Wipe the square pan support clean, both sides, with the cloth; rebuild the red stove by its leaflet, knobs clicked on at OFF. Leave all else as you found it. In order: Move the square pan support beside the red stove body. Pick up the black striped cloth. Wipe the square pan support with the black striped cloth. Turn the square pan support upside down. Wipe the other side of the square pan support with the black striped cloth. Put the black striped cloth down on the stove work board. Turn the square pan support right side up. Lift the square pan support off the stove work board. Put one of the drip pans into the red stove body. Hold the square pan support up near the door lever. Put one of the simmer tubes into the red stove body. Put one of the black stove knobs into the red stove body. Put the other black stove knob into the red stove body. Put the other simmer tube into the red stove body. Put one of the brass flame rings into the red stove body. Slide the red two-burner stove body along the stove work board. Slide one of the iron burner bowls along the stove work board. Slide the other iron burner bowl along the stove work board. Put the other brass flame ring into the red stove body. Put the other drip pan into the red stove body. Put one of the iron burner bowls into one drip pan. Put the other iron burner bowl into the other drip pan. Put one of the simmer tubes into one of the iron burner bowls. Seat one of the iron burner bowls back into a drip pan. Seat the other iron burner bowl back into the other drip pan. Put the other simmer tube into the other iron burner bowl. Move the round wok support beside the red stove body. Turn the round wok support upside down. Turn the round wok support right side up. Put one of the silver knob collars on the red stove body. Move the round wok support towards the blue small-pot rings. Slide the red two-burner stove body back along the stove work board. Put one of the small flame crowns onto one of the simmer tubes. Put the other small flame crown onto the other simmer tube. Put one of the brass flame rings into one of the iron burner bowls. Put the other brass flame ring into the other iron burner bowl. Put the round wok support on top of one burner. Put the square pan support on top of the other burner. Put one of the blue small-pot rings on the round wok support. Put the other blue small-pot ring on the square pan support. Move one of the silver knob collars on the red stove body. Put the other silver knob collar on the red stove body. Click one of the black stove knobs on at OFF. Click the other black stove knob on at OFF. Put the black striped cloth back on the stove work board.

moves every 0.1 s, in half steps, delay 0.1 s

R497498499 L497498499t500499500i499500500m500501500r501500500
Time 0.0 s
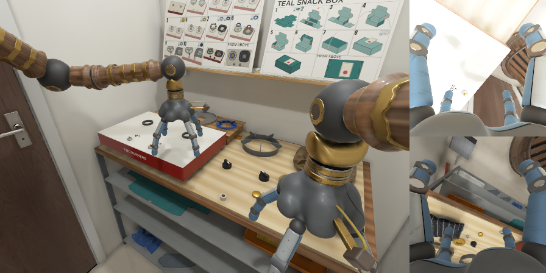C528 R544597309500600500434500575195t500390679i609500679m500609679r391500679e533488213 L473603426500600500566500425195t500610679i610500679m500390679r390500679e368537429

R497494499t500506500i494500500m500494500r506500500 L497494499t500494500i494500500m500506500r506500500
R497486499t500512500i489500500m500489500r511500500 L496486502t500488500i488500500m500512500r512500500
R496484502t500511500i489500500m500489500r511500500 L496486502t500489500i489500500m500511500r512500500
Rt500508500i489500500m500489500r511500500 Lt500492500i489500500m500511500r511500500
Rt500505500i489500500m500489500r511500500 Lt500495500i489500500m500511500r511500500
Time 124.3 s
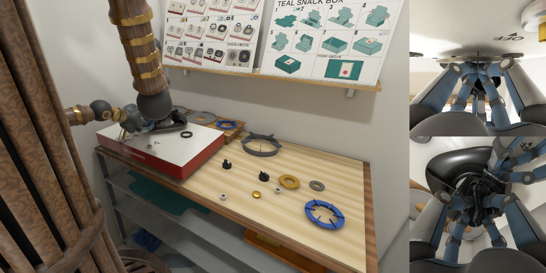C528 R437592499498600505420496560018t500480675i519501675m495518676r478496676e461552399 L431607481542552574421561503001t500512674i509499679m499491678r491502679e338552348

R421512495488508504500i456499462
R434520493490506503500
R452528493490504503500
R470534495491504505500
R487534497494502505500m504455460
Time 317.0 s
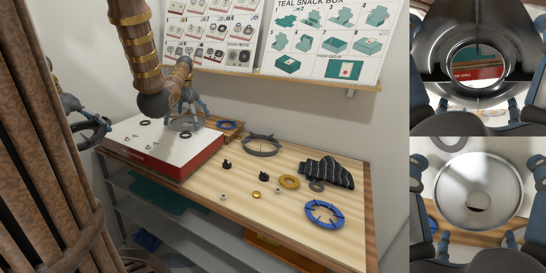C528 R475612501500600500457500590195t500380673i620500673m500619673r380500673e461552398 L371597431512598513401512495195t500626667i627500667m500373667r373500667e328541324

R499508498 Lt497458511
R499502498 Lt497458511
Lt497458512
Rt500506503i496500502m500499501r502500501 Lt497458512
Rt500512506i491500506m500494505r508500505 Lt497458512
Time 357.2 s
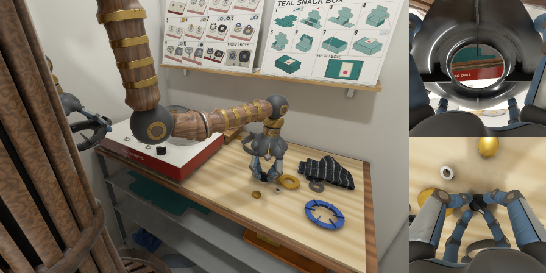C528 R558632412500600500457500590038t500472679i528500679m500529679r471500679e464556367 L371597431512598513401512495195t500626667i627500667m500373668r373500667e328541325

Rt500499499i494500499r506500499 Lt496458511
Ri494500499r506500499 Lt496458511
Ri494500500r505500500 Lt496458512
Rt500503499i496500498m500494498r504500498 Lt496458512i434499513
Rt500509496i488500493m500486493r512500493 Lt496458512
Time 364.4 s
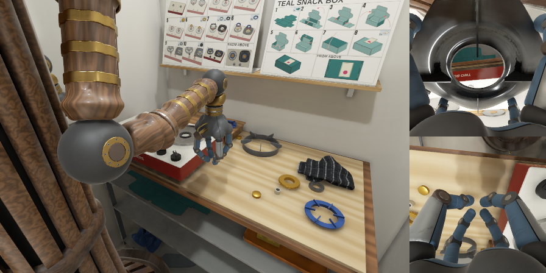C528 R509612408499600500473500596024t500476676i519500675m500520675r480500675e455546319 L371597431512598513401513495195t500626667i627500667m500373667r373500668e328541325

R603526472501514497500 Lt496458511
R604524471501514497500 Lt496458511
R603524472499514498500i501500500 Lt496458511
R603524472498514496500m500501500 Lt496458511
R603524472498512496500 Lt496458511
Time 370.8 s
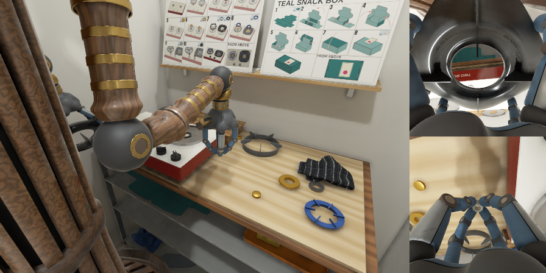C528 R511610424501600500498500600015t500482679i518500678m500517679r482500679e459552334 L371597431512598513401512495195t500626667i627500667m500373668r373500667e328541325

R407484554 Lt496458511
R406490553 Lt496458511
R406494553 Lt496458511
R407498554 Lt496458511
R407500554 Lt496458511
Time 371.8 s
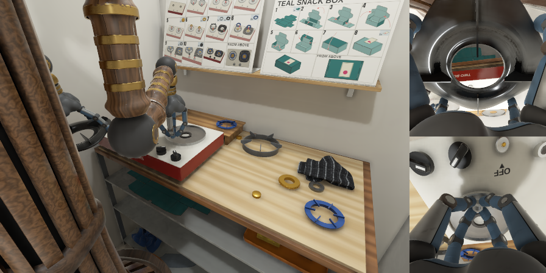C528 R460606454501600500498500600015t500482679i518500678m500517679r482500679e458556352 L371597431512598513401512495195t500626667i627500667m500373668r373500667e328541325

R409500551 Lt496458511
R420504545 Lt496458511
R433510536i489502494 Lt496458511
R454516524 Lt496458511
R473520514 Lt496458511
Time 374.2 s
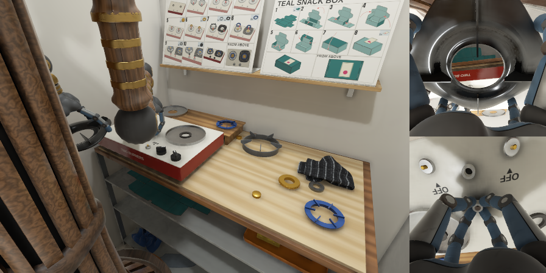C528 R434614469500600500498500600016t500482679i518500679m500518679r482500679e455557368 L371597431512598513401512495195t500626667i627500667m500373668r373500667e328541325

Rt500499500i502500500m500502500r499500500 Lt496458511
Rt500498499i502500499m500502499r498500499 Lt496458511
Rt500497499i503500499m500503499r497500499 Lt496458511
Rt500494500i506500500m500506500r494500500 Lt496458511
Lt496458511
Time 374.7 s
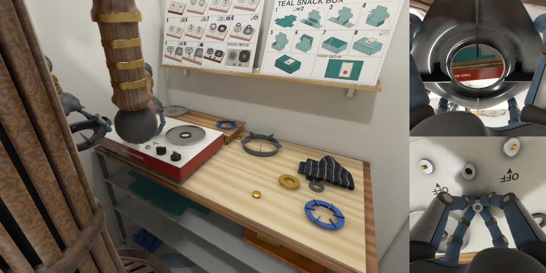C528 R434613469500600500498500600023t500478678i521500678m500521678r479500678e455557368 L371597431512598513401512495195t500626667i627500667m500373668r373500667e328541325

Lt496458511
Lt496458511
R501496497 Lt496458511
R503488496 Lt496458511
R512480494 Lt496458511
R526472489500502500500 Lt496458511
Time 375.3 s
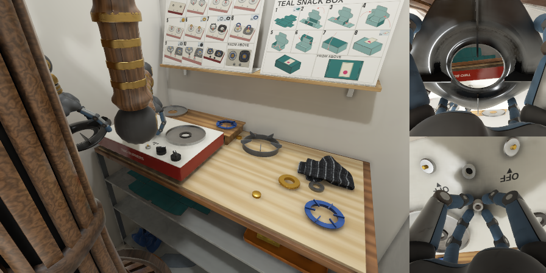C528 R434613469500600500498500600032t500474679i526500679m500526679r474500679e455557368 L371597431512598513401513495195t500626667i627500667m500373668r373500667e328541325

R545470479500504500500t500495500i505500500m500506500r494500500 Lt496458511
R567472468500506500500t500489500i511500500m500511500r489500500 Lt496458511
R583478460500508500500t500484500i516500500m500516500r484500500 Lt496458511
R594482459500508500500t500483500i518500500m500518500r482500500 Lt496458511
R597486457500508500500t500483500i518500500m500518500r481500500 Lt496458511
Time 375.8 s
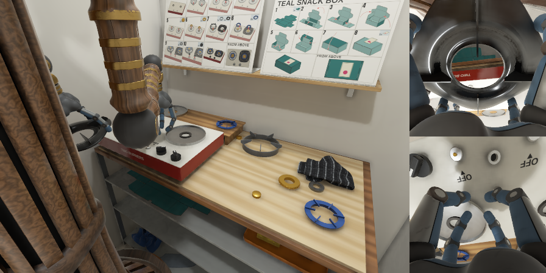C528 R448605463500600500503500600052t500464679i535500679m500535679r465500679e456557361 L371597431512598513401513495195t500626667i627500667m500373668r373500667e328541325

R599486456499508498500t500485500i516500500m500516500r484500500 Lt496458511
R599490456499508498500t500491500 Lt496458511
R598494454499508498500 Lt496458511
R596500455499510498500 Lt496458511
R596508455499510498500 Lt496458511
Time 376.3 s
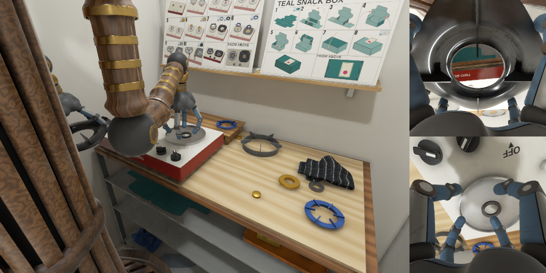C528 R475603451499600500510500600093t500444679i556500679m500556679r444500679e457556351 L371597431512598513401513495195t500626667i627500667m500373668r373500667e328541325

R597516457499508498500 Lt496458511
R597520457499508498500 Lt496458511
R596522455499508498500 Lt496458511
R596522455501508497500e506498495 Lt496458511
R595522458501510497500e507500501 Lt496458511
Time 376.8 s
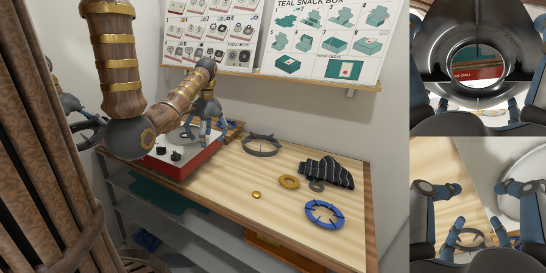C528 R502607439499600500518500598094t500444679i557500679m500557679r443500679e457555348 L371597431512598513401512495195t500626667i627500667m500373668r373500667e328541325

R594522456499510498500 Lt496458511
R597522457499508498500 Lt496458511
R595522458501508497500 Lt496458511
R595522458501508497500 Lt496458511
R595520458501508497500 Lt496458511
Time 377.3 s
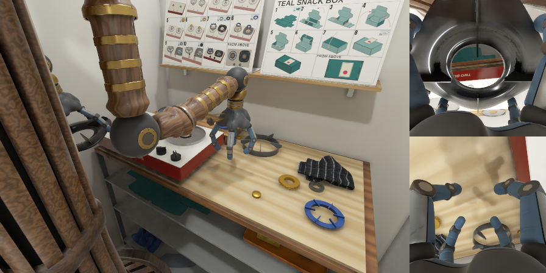C528 R529614428499600500526500597094t500444679i557500679m500557679r443500679e459556352 L371597431512598513401512495195t500626667i627500667m500373668r373500667e328541325

R595520458499508498500 Lt496458511
R596520455499510498500 Lt496458511
R595520458499510498500 Lt496458511
R595520458498508496500 Lt496458511
R595522458498508496500 Lt496458511
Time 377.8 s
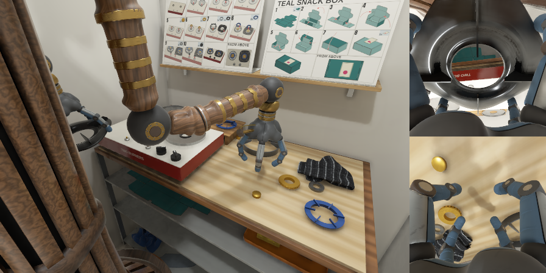C528 R555620416498600501534500594094t500444679i557500679m500557679r443500679e464556368 L371597431512598513401512495195t500626667i627500667m500373668r373500667e328541325

R592522460500508496500 Lt496458511
R581522465500508496500 Lt496458511
R564520472498506496500 Lt496458511m502566513
R543516483 Lt496458511
R521512489498502496500 Lt496458511
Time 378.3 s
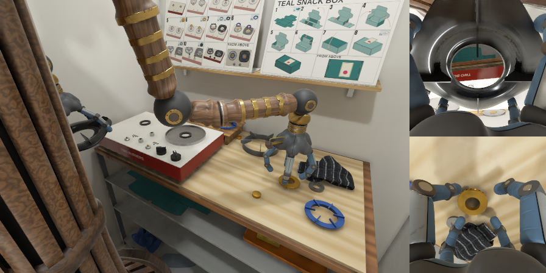C528 R578627406498600501540499592094t500444679i557500679m500557679r443500679e476553388 L371597431512598513401512495195t500626667i627500667m500373668r373500668e328541325

R509508495 Lt496458511
Lt496458511
Lt496458511
Lt496458511
Lt496458511
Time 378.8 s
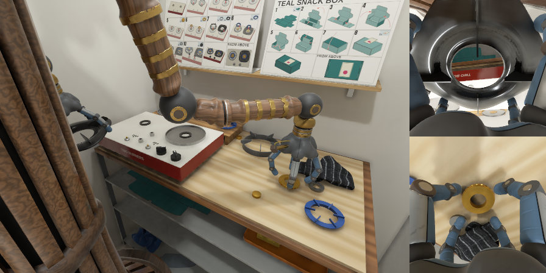C528 R581629405500600500540500591094t500444679i557500679m500557679r443500679e479552389 L371597431512598513401512495195t500626667i627500667m500373668r373500668e328541325

Lt496458511
Lt496458511m501566513
R497496499 Lt496458511
Lt496458511
Lt496458511
R496498497 Lt496458511
Lt496458511
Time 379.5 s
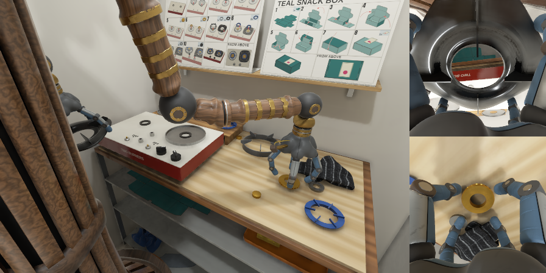C528 R581629405500600500540500591094t500444679i557500679m500557679r443500679e479552389 L371597431512598513401512495195t500626667i627500667m500373668r373500668e328541325

Lt496458511
R497504499 Lt496458511
R497512499 Lt496458511
R496518497 Lt496458511
R496522497 Lt496458511
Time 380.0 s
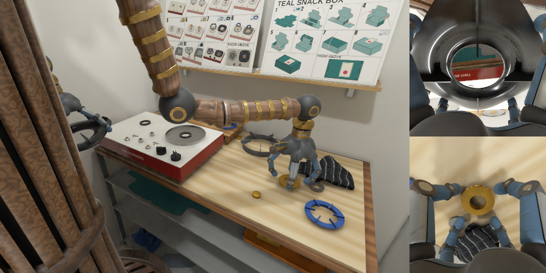C528 R581631405500600500540500591094t500444679i557500679m500557679r443500679e478552389 L371597431512598513401512495195t500626667i627500667m500373668r373500668e328541325

R497520499499500498500 Lt496458511
R497512499 Lt496458511
R497504499 Lt496458511
Lt496458511
Lt496458511
Rt500505500i495500500m500495500r505500500 Lt496458511
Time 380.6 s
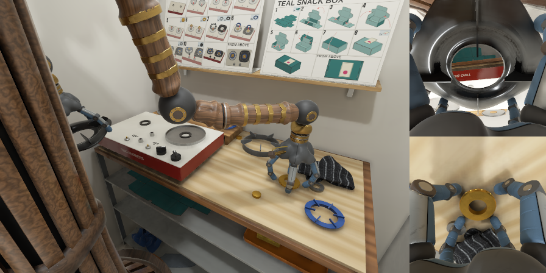C528 R581635405500600500540500591093t500444679i557500679m500556679r443500679e478552389 L371597431512598513401512495195t500626667i627500667m500373668r373500668e328541325

Lt496458511
Rt500505500m500495500r505500500 Lt496458511
Rt500505500i496500500m500495500r505500500 Lt496458511
Rt500505500i496500500m500495500r505500500 Lt496458511
Rt500505500i496500500m500495500r505500500 Lt496458511
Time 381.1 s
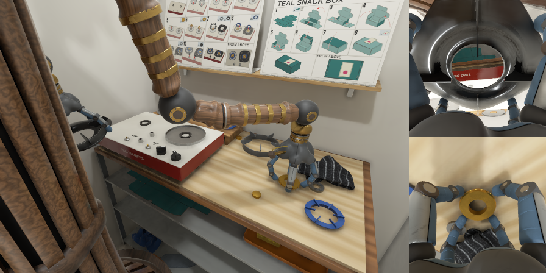C528 R581635405500600500540500591080t500451679i551500679m500550679r450500679e478552389 L371597431512598513401512495195t500626667i627500667m500373668r373500668e328541325

Rt500499500i496500500m500499500r505500500 Lt496458511
Rt500499500i496500500r500500499 Lt496458511
Rt500505499i496500499m500494498r505500498 Lt496458511
Rt500510498i490500497m500488497r511500497 Lt496458511
Rt500512496i485500495m500483495r517500495 Lt496458511
Lt496458511
R499498498500500500500 Lt496458511
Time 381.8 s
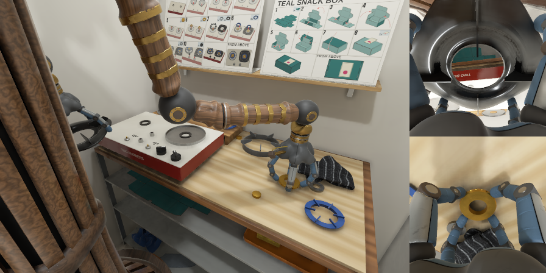C528 R581635405500600500540500591075t500453679i547499678m500548679r453500679e478552389 L371597431512598513401512495195t500626667i627500667m500373668r373500668e328541325

Lt496458511
R497494499i486501495 Lt496458511
R496486500 Lt496458511
R488474506500498500500 Lt496458511
R473466518500492500500 Lt496458511
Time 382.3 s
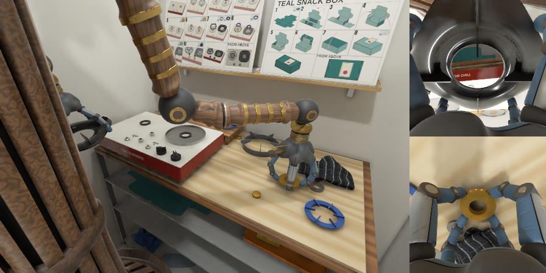C528 R580634405500600500540500592075t500454679i547500678m500548679r453500678e478552389 L371597431512598513401512495195t500626667i627500667m500373668r373500668e328541325

R456462532500488500500 Lt496458511
R438460545500482500500 Lt496458511
R424462554500478500500 Lt496458511
R417464562501476502500 Lt496458511
R415466566501474502500 Lt496458511
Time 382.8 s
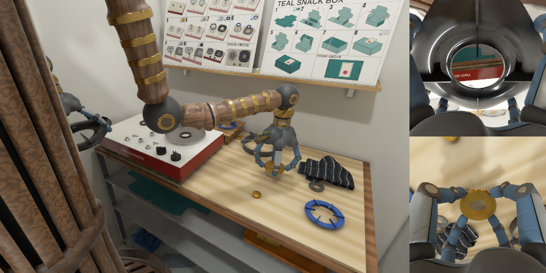C528 R566624417501600499526500597075t500454679i547500678m500548679r453500678e469555380 L371597431512598513401512495195t500626667i627500667m500373668r373500668e328541325

R415468566501474502500 Lt496458511
R414468564501474502500 Lt496458511
R412468565502474504500 Lt496458511
R412468565502474504500 Lt496458511
R415466566501474502500i486502496m499484495 Lt496458511
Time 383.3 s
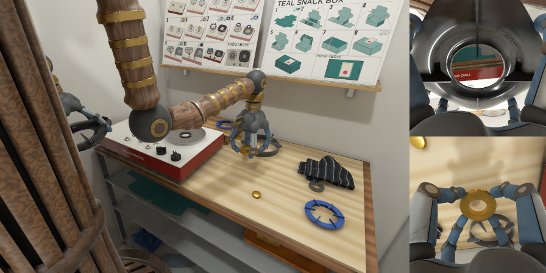C528 R543616435501600500502500600075t500454679i547500678m500548679r453500678e463556370 L371597431512598513401512495195t500626667i627500667m500373668r373500668e328541325

R414468564501474502500 Lt496458511
R413468567501474502500 Lt496458511
R413472567501474502500 Lt496458511
R413478567501474502500 Lt496458511
R413484567501474502500 Lt496458511
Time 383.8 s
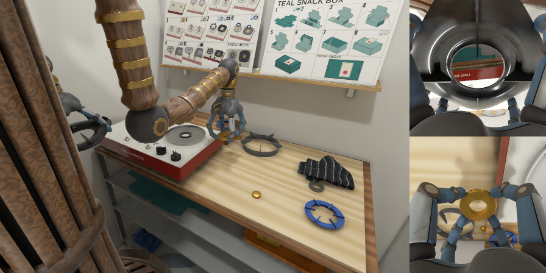C528 R520608453501600500478500597075t500454678i547500678m500548679r453500678e461557369 L371597431512598513401512495195t500626667i627500667m500373668r373500668e328541325

R413490567501474502500 Lt496458511
R411496568501474502500 Lt496458511
R411498568500474500500 Lt496458511
R411496568500474500500 Lt496458511
R412496565501474502500 Lt496458511
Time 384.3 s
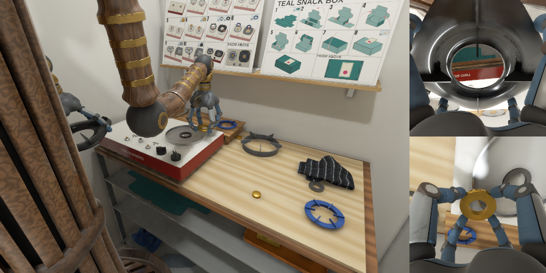C528 R496607472501600499454501589075t500454678i547500678m500548679r453500678e459556376 L371597431512598513401512495195t500626667i627500667m500373668r373500668e328541325

R413496567501474502500 Lt496458511
R413498567501474502500m500484495r515501495 Lt496458511
R411496568501474502500 Lt496458511
R410496566503474501500 Lt496458511
R417500562502476499500e475486551 Lt496458511
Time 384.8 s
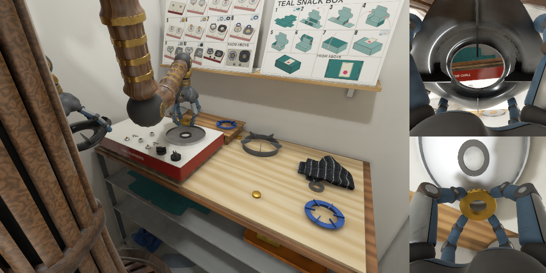C528 R472607492500600499434501575074t500454678i547500678m500548679r453500678e456554389 L371597431512598513401512495195t500626667i627500667m500373668r373500668e328541325

R428506553500478500500e474486547 Lt496458511
R442510541501482502500 Lt496458511
R463516528503488501500 Lt496458511
R480520514 Lt496458511
R494520501 Lt496458511
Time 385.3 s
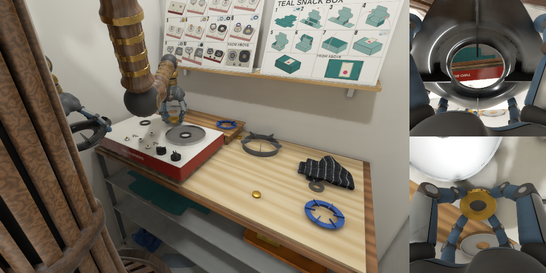C528 R457610504501600500422501563074t500454678i547500678m500548679r453500678e451551400 L371597431512598513401512495195t500626667i627500667m500373668r373500668e328541324

R499514498 Lt496458511
R501508497 Lt496458511
R501504497 Lt496458511m500566513
Lt496458511
Lt496458511
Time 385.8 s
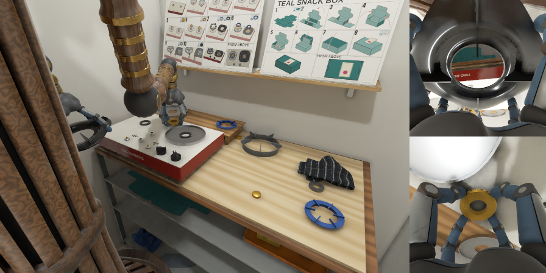C528 R456614504500600500423500563074t500454678i547500678m500548679r453500678e451551400 L371597431512598513401512495195t500626667i627500667m500373668r373500667e328541324

R499496498 Lt496458511
Lt496458511
R499498498t500505499i493501499m500492498r508501498 Lt496458511
Rt500499500i499500500m500499500r501500500 Lt496458511
Ri501500500m500501500r499500500 Lt496458511
Rt500499500i501500500m500501500r498500500 Lt496458511
Rt500498500i502500500m500502500r498500500 Lt496458511
Rt500497500i502500500m500502500r498500500 Lt496458511m501566513
Rt500493500i506500500m500506500r494500500 Lt496458511
